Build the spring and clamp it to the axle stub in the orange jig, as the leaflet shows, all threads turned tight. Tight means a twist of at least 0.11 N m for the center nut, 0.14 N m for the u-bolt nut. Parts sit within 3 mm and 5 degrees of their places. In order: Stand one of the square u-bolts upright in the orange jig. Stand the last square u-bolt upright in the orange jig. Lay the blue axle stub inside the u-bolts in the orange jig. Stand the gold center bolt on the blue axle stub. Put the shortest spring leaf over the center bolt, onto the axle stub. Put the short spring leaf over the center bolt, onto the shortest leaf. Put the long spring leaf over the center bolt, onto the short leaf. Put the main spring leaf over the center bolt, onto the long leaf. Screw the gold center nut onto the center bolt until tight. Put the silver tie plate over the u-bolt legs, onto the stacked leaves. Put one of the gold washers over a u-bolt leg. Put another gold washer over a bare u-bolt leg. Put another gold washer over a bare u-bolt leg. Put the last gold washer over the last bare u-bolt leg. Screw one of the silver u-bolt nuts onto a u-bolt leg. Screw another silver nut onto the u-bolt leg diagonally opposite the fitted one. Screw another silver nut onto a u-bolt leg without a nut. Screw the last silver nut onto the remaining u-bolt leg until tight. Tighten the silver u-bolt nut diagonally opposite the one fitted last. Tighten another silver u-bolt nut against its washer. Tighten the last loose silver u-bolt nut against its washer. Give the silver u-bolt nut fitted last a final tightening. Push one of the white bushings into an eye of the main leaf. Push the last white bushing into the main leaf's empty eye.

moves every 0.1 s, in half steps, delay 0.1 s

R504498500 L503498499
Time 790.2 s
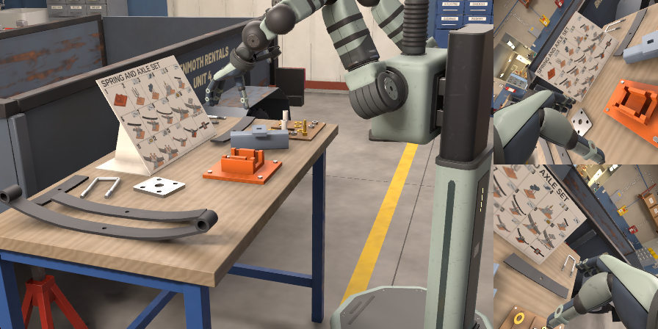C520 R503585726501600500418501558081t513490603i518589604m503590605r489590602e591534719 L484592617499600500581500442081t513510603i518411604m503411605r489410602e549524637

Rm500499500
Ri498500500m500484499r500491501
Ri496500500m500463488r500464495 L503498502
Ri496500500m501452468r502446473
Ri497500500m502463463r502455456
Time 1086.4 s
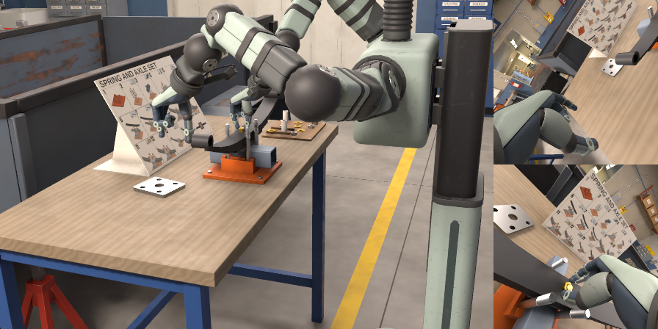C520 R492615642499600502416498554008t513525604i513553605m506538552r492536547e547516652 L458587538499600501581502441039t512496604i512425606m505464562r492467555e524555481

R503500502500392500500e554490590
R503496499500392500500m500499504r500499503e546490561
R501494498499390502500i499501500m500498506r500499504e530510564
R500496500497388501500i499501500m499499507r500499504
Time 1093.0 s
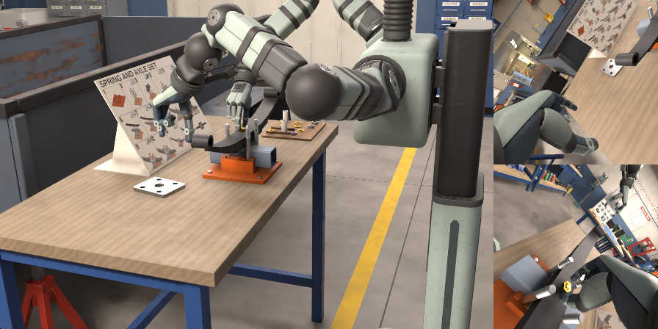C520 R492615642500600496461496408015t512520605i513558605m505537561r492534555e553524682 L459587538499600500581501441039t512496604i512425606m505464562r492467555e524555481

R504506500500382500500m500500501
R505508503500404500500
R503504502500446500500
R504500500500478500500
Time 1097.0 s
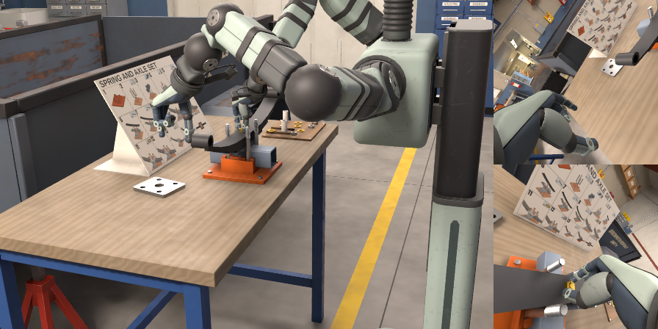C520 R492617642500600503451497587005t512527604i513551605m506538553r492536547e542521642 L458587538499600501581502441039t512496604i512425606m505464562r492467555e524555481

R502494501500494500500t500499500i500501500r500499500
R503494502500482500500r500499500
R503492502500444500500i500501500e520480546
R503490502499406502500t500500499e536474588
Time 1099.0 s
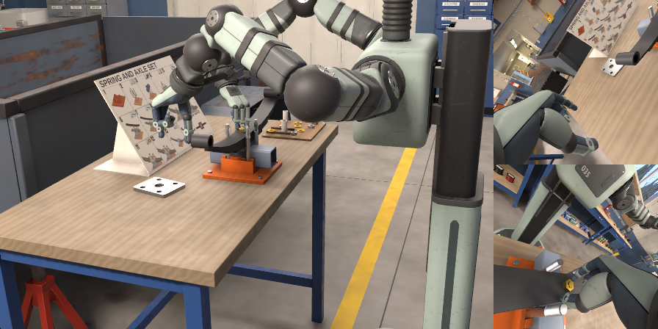C520 R491616642502600496546496411014t512520604i513558606m505536562r492534555e539535673 L458588538499600501581501441039t512496604i512425606m505464562r492467555e524555481

hold
hold
hold
hold
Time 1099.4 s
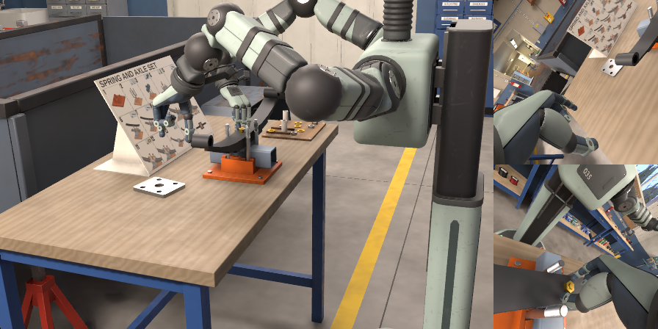C520 R492616642503600496548496412014t512520604i513558606m505536562r492534555e538535672 L459587538499600501581502441039t512496604i512425606m505464562r492467555e524555481

R503498502500500500500
R503498502
hold
R502500501500496500500t501503500i500496500
R503502499500492500500t500505500i500494500
R503500499500492500500
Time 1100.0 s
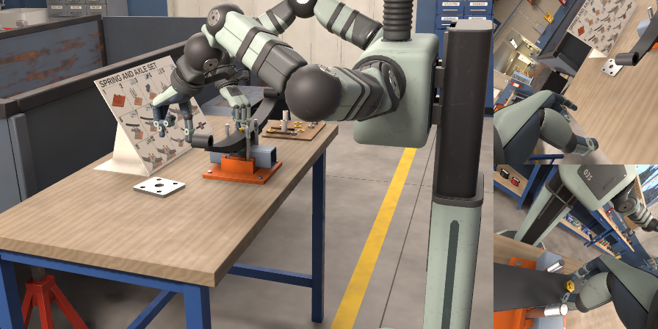C520 R492616642503600497550496413012t513521604i513556606m505536562r492534555e538536672 L459587538499600501581502441039t512496604i512425606m505464562r492467555e524555481

Rt500504500i500494500
R503500502t500504500i500497500
R503500502500502500500t500504500i500499499
R503500502500506500500t500503499i501493498
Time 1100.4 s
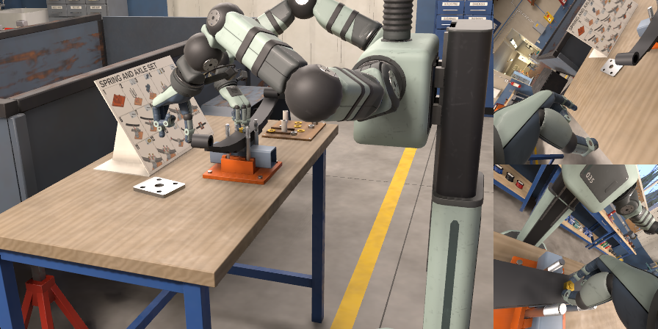C520 R492617642503600497552496415006t512526605i513553606m505536562r492534555e537536672 L459587538499600501581502441039t512496604i512425606m505464562r492467555e524555481

R503500502500514500500t501509497i502486496m500500498r500500498
R504500500500542500500t502516494i503480493m500500497
R503500502500582500500t503517494i504480492r500500497
R503500502499610502500t503518494m500500497
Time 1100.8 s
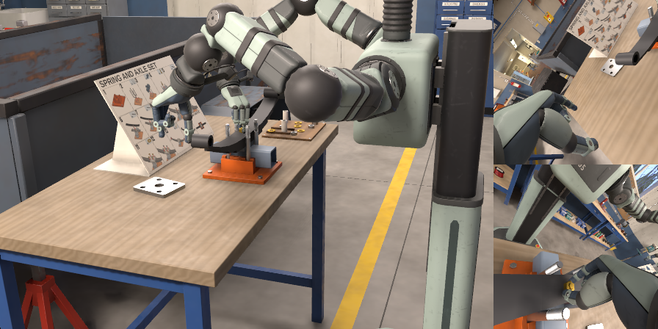C520 R492617642503600497531496405004t512526604i513550606m505536560r492534554e540534674 L458588538499600501581501441039t512496604i512425606m505464562r492467555e524555481

R503498502499618502500i502481492r500500498e566458545
R504498500500620500500t506517494i495482492m500500497r500500498
R506498499500620500500t510516494i493483492r500500498
R503498499500620500500
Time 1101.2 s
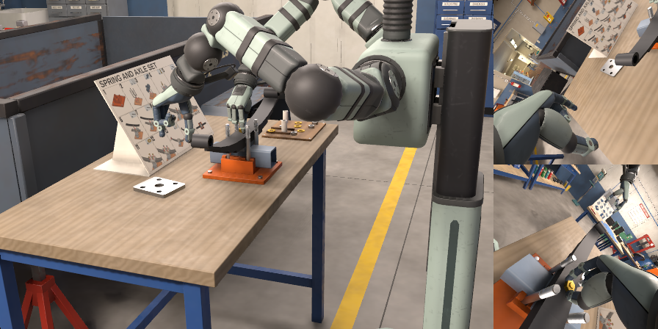C520 R492617642500600496458497409000t506529603i521548605m505536557r492534551e553525682 L459587538499600501581501441039t512496604i512425606m505464562r492467555e524555481

R498500503500622500500t511518494i502482493m500500498r500500498
R501500503500618500500e492472450
R503502502503610499500t504518494m500500498r500501498e472496456
R504502500503604499500e450514449
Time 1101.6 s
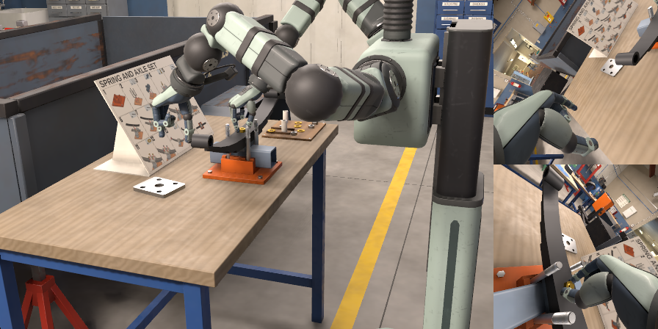C520 R492617642498600499401498484004t516527604i513551606m505536555r492534549e557517675 L458587538499600501581501441039t512496604i512425606m505464562r492467555e524555481

R503500499502602501500e441510414
R501500498500602500500t501517494i504481492m500501499r500501499
R501500498501610498500
R501500498500614500500
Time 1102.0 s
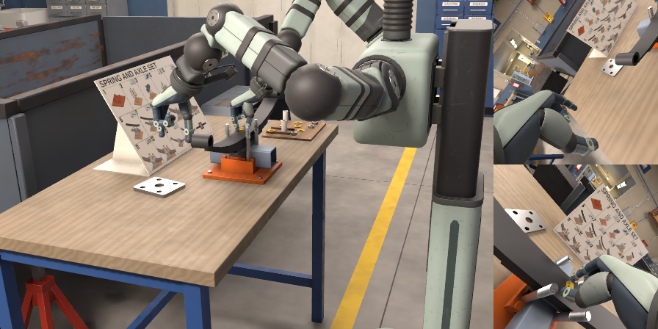C520 R492617643498600502417498555005t515526605i519550606m505537553r492535548e547518660 L458587538499600501581501441039t512496604i512425606m505464562r492467555e524555481

R501500498502582501500t503518493i495481491r500501499
Rt507518493i493481491
R500500500500508500500t510518493
Rt511518493i498482492
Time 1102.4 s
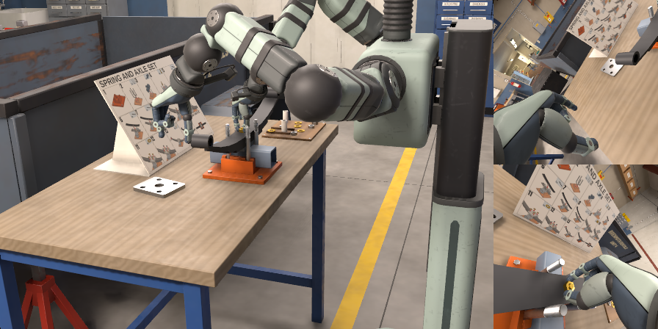C520 R492617643499600504451496587004t510526604i517549606m505537553r492536547e541522644 L458588538499600501581501441039t512496604i512425606m505464562r492467555e524555481

Rt509517494i501484493
Rt501507498i500493498
R501498498498498499500t495500500i500499500
R501496498497494501500t494499500i499500500
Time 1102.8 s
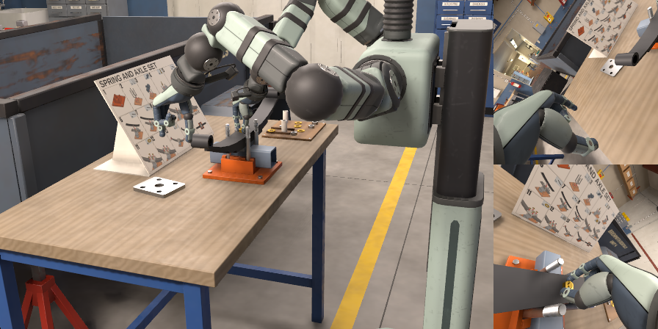C520 R492617643499600504451497587006t515526604i517550606m505537553r492536547e541522644 L459587538498600501581502441039t512496604i512425606m505464562r492467555e524555481

R502496501499486502500t496499500i500499499
R503492502500452500500t498499499i500500499
R503490502500412500500t500498499i500501499e535476579
R506492502500392500500t500494499i499507499m500500502r500499502e543482614
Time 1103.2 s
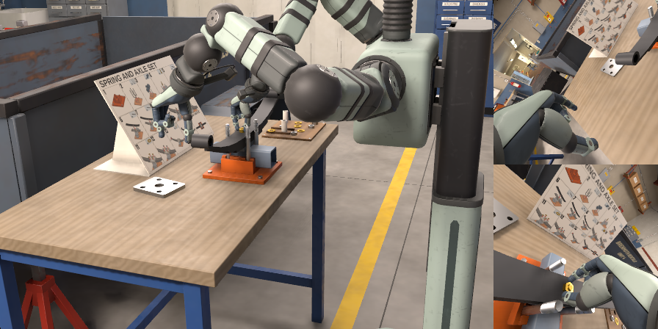C520 R491616642499600503431497572009t510523604i516552606m505537553r492536547e543519647 L458588538499600501581501441039t512496604i512425606m505464562r492467555e524555481

R505498503499392502500t501495500i498508499m500500505r500499504e552488612
R503500502499394502500t502498501i497506500r500499505e557484585
R503498499500392500500m500500505r500499505e550486556
R501494498500390500500i498500500m500500504r500499504e533506559
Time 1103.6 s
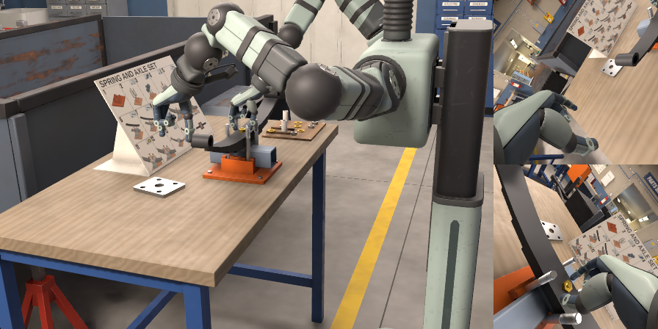C520 R492616642498600500400498502016t511519604i514559605m505537558r492535551e554515669 L459587538499600501581501441039t512496604i512425606m505464562r492467555e524555481

R500496500497388501500i499499500m500499504r500499504
R501500506497386501500m500500502
R501502506499384502500m500500501
R501500503500382500500m500500501
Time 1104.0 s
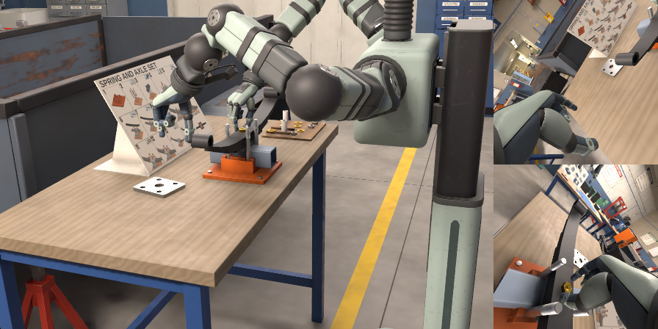C520 R492615642499600497430497428015t512520605i513559605m505537561r492534555e558520682 L459587538499600501581502441039t512496604i512425606m505464562r492467555e524555481

R503500499500380500500
R504502500500382500500
R504506500500382500500
R503506502500398500500
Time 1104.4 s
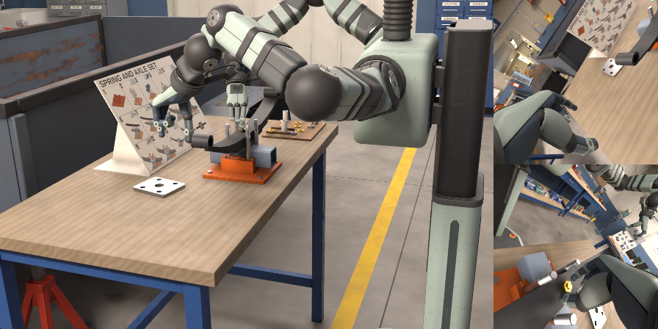C520 R492616642501600496510496401015t512520605i513558605m505536562r492534555e547529680 L458588538499600501581502441039t512496604i512425606m505464562r492467555e524555481

R503504502500438500500
R506502502500474500500
R508500503500492500500
hold
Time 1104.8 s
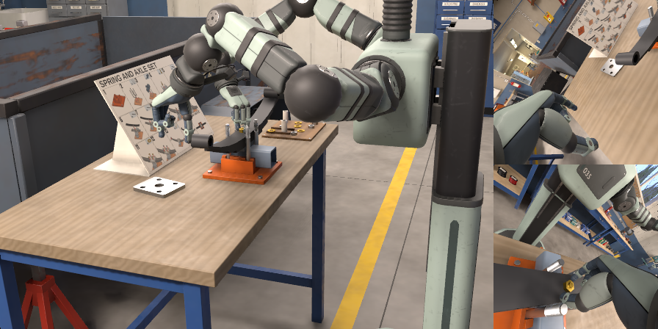C520 R492617642503600496548495413015t512520605i513558605m505536562r492534555e538535673 L458588538499600501581501441039t512496604i512425606m505464562r492467555e524555481

hold
hold
hold
hold
R503500499500494500500t500503500i500497500
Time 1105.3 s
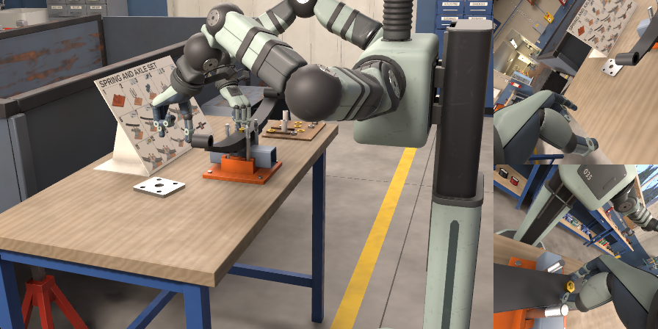C520 R492617642503600496548495413015t513520605i513558605m505536562r492534555e538535673 L458587538499600501581502441039t512496604i512425606m505464562r492467555e524555481

R501500498500490500500t500506500i500495500
R501500498500492500500
Rt500505500i500495500
Rt500505500i500495500
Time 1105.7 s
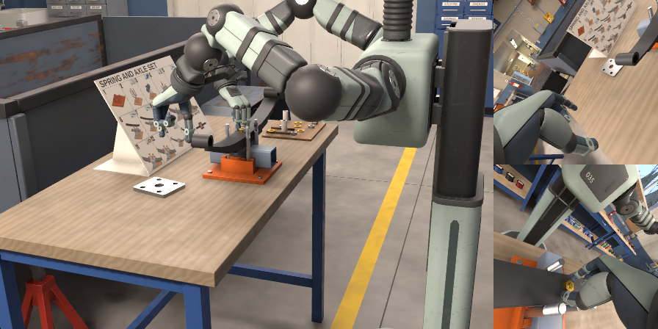C520 R492617642503600497552495415010t513523605i513555605m505536562r492534555e537536672 L459587538499600501581502441039t512496604i512425606m505464562r492467555e524555481

R503502502500504500500t500505500i501495500
R503502502500512500500t500504499i500496499
R503502502500524500500t501511496i502490496m500500498r500500498
R503502502499554502500t502517493i502483493m500500497
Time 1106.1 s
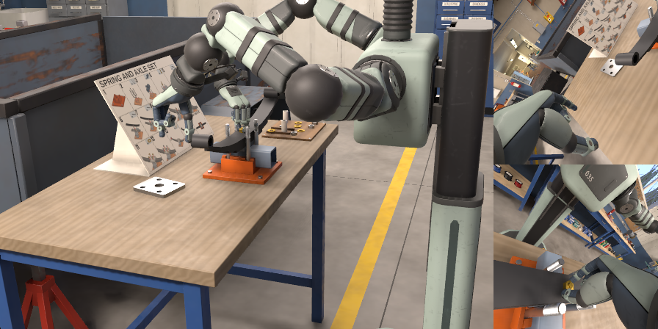C520 R492616642503600497550496413006t512526605i513552606m505537562r492534555e538536672 L459587538499600501581502441039t512496604i512425606m505464562r492467555e524555481

R504502500499586502500t503519493i503482493r500500497
R504500500498604499500m500500497
R504500500498606499500m500500497r500500498e559466541
R503500499500606500500r500500498
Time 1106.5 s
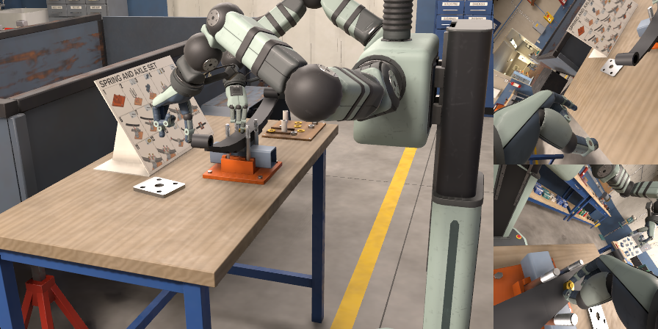C520 R492617642501600496497496400004t510527604i513551605m506537559r492534553e547529679 L459587538499600501581501441039t512496604i512425606m505464562r492467555e524555481

R503500499500606500500t506518493m500500497r500500498
R503500499500606500500
R502500501500604500500m500500497r500500498
R503500499500604500500
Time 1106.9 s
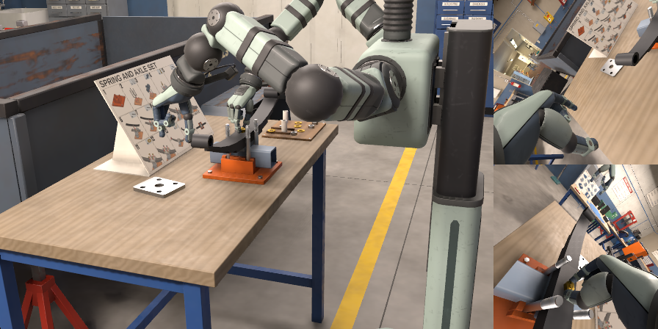C520 R492617642499600497428498431004t510527604i513551605m506537556r492534550e557521682 L459587538499600501581501441039t512496604i512425606m505464562r492467555e524555481

R501500498502606501500e483470427
R501502498502604501500t505518494m500501498r500501498e467490433
R501500498502602501500e453504429
R500500500500602500500
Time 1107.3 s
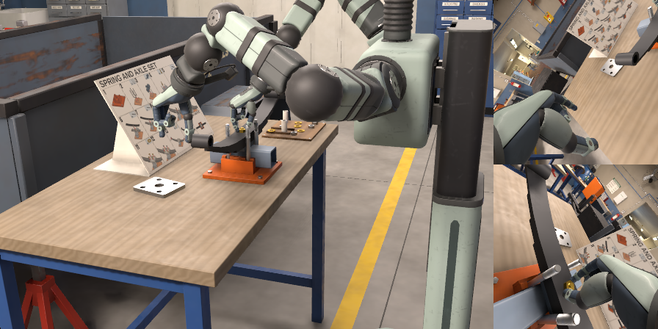C520 R492617642498600500400498500004t511528604i513551605m506537554r492534549e555515669 L459587538499600501581502441039t512496604i512425606m505464562r492467555e524555481

R500500500500604500500
R501500498502606501500t505518493r500501499
R501500498502604501500
R501500498499570502500
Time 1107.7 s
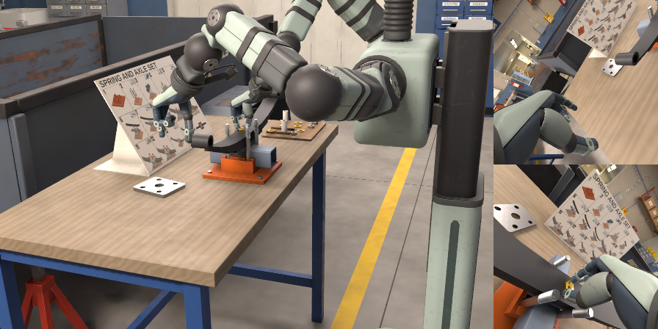C520 R492617643499600502427497568005t512527604i513551605m506538553r492535547e546517648 L459588538499600501581502441039t512496604i512425606m505464562r492467555e524555481

R501500498499528502500
hold
hold
Rt504515495i502486495
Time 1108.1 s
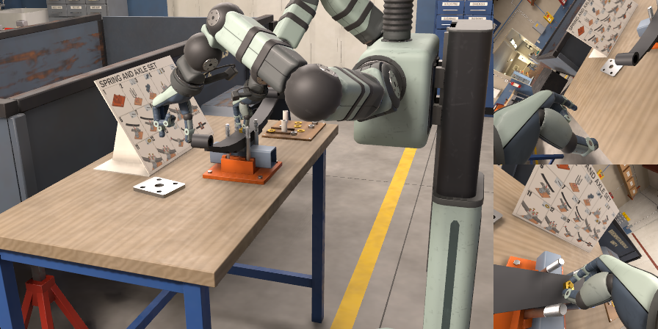C520 R492617643499600503451497587005t512527604i513551605m506538553r492536547e543520641 L459587538499600500581501441039t512496604i512425606m505464562r492467555e524555481

R500498500500498500500t502506499i501495499
R500496500500494500500t500499500i500501500
R500494500500482500500
R502492501500444500500t500499500
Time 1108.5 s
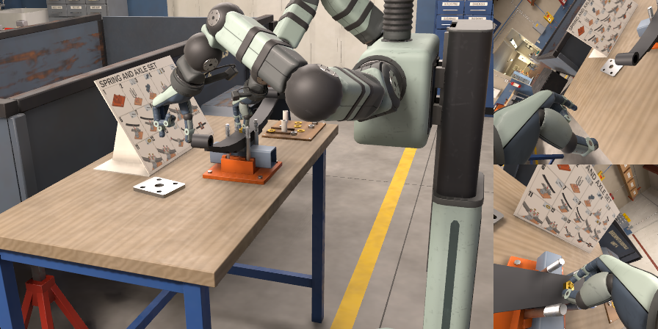C520 R492617643499600503450497586006t512526604i513552606m506538553r492536547e543520641 L459587538499600501581502441039t512496604i512425606m505464562r492467555e524555481

R503492502500406500500i500501500e535472587
R506494502498390499500t500498500i500502500e540482619
R505498503498392499500t501496500i500505500m500500502r500499502e546490617
R503498502500394500500m500497504r500499504e549490586
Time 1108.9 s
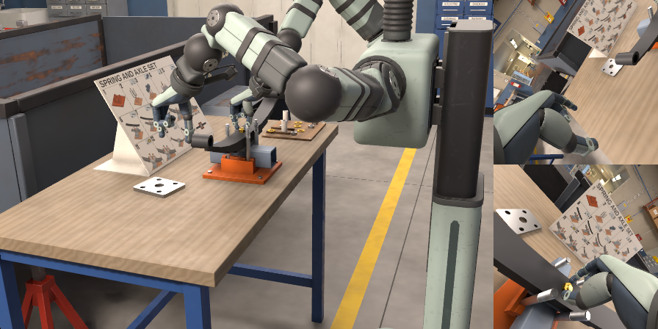C520 R492615642498600502410498545008t512525604i513553605m506538553r492536547e549515657 L459587538499600501581502441039t512496604i512425606m505464562r492467555e524555481

R503498499499396502500m500498506r500500505e541494562
R501496498499394502500t500499500m500499506r500499505
R500496500499390502500m500501505r500499505
R502500504500386500500
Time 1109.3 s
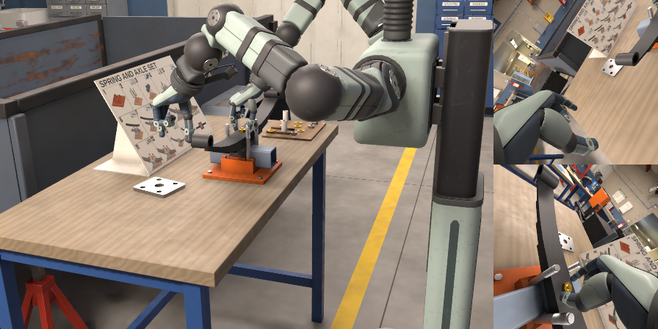C520 R492615642498600499405498470013t513521604i513558605m506536558r492535551e558515674 L459587538499600501581502441039t512496604i512425606m505464562r492467555e524555481

R501502506500382500500
R503500502500382500500m499500502r500500501
R503500499499382502500
R503504499500382500500
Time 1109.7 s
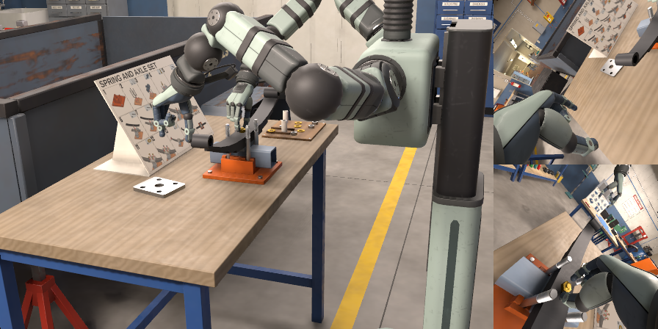C520 R492615642500600497459497409014t513521604i513558605m506536561r492534555e554524682 L459587538499600500581501441039t512496604i512425606m505464562r492467555e524555481

R503506502500380500500
R505506503500400500500
R505504503500442500500
R506502502501478498500
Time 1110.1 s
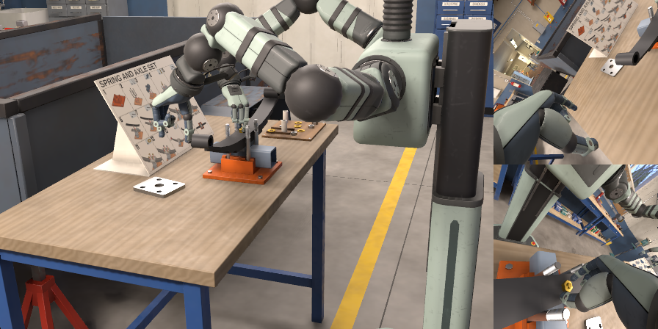C520 R491616642502600496532496405014t513521604i513558605m505536562r492534555e540534674 L458588538499600501581502441039t512496604i512425606m505464562r492467555e524555481

R506500502500494500500
R504500500500498500500
R502500501
hold
